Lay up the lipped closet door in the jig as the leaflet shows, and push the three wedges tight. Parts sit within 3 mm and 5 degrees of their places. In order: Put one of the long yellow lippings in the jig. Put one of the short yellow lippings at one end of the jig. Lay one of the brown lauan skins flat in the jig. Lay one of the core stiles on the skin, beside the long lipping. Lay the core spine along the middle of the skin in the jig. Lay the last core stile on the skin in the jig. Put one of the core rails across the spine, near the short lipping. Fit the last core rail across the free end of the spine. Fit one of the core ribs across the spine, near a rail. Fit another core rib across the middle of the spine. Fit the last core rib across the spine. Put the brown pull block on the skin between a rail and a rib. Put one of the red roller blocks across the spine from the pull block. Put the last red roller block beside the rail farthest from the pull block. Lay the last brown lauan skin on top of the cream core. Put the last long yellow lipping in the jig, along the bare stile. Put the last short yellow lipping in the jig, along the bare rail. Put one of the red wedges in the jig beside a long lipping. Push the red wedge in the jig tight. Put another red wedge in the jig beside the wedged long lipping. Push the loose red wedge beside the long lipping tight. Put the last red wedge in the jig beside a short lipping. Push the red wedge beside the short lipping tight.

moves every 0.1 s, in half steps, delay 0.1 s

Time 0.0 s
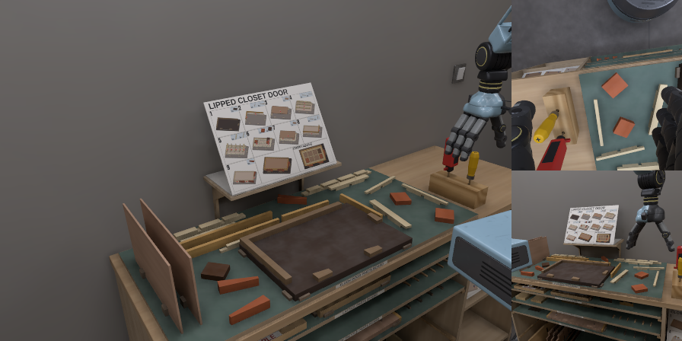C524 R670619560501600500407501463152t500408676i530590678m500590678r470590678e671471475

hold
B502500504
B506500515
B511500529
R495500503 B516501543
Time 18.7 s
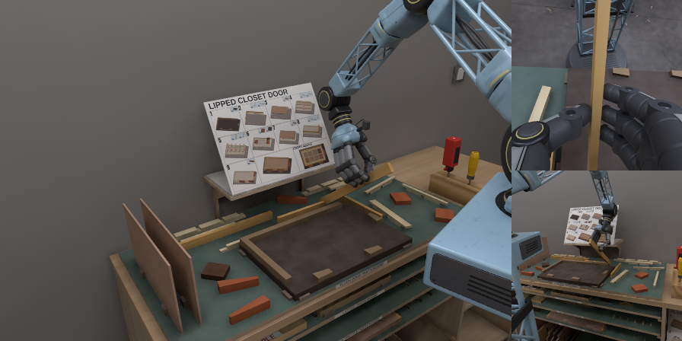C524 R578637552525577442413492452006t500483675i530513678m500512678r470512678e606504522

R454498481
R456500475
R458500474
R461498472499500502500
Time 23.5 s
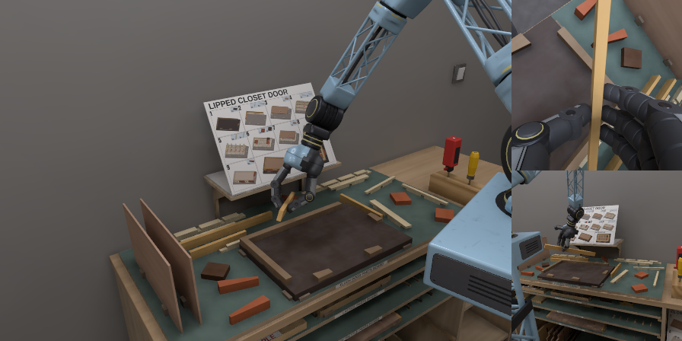C524 R516641520457588479411464529006t500483675i530513678m500512678r470512678e604485508

R500528540521544507500
R498530539522544505500
R498534537525546502500
R500540532525550500500
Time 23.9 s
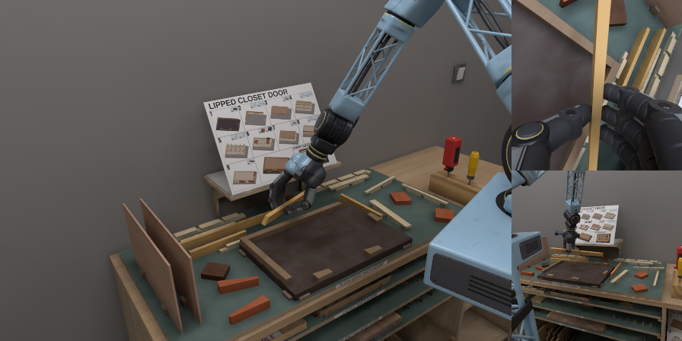C524 R515648529451587507426454549006t500483675i530513678m500512678r470512678e609489512

R504544527525552500500
R508546521526548498500
R509548518522544497500
R504552512518536495500t500522490m500487494r500488495
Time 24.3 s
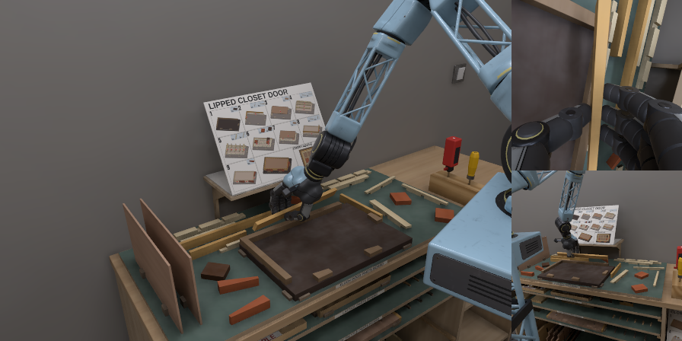C524 R516656536459583538446444563006t500483675i530513678m500512678r470512678e604498518

R504552508516528497500e444564522
R503534505509516497500e468542515
R502514501
hold
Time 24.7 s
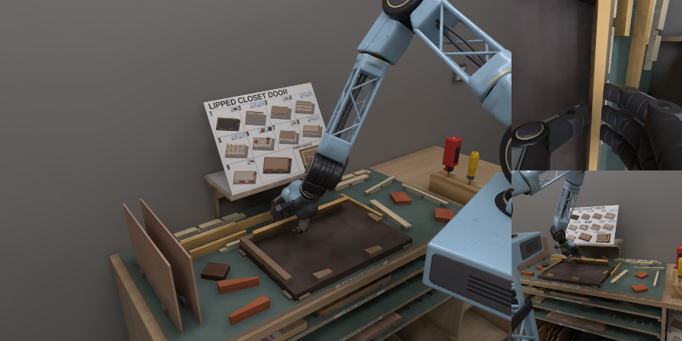C524 R517665538468580551456440567006t500483675i530513678m500512678r470512678e594509522

R499500497
hold
hold
R496502499492500493500
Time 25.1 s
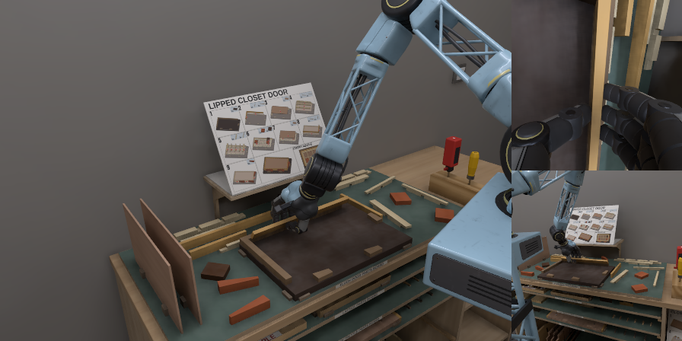C524 R517665538469580551456440567006t500483675i530513678m500512678r470512678e594509522

R492508498483500488500
R492514498486500491500
R497522497
R497518497498500499500
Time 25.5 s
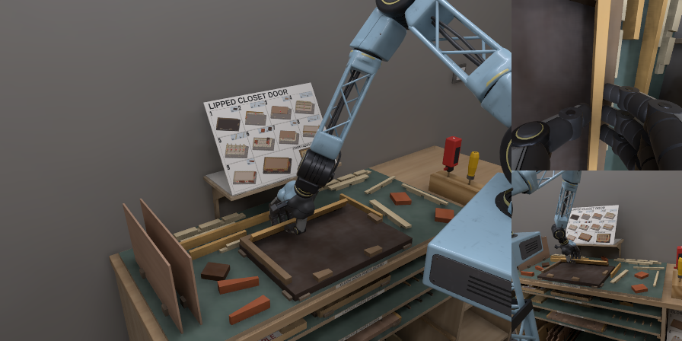C524 R517668537473586544453448571006t500483675i530513678m500512678r470512678e590506519

R493510496t500517493i500490496m500490496r500491496
R492500498t500506498i500497499m500497499r500497499
R492498504t500499500i500501500m500501500r500501500
R492496506
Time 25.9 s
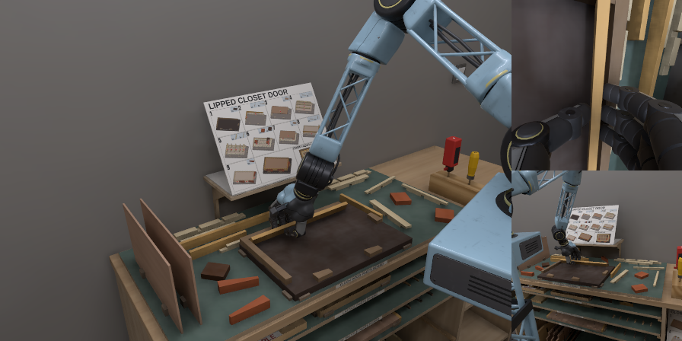C524 R516669537473586544453449572007t500482676i530512678m500512678r470512678e588508520

R491496510t500500499i500502500m500502500r500502500
R490496511i500503501m500503501r500503501
R489496515t500500499i500506501m500506501r500506501
R489496513t500495499i500510500m500511500r500510500
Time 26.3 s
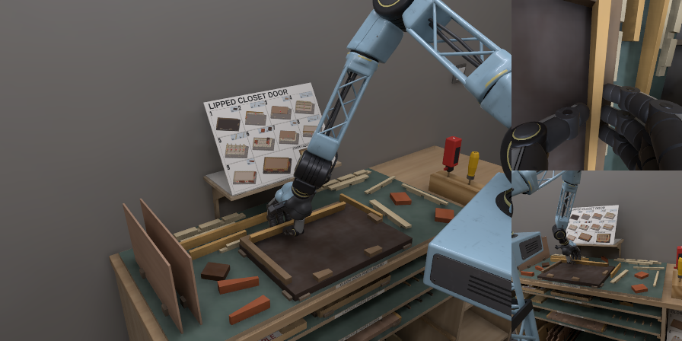C524 R515669539473586544453449572011t500479676i530514678m500514678r470513678e588508519

R492494512t500490500i500514500m500512500r500511500e502500501
Rt500491499i500511500r500510500
Rt500493499i500505500m500505500r500505500
Rm500501500r500502500
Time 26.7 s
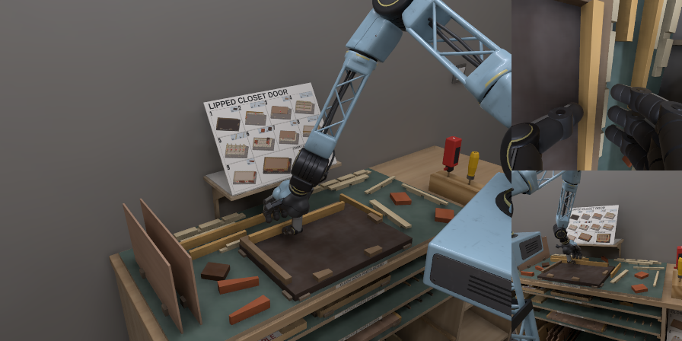C524 R513668541474586544453449572033t500470676i530527678m500525678r470524678e587507519

R500500500t500499500i500499500
Rt500503501
Rt500505501i500499500
hold
R501496498
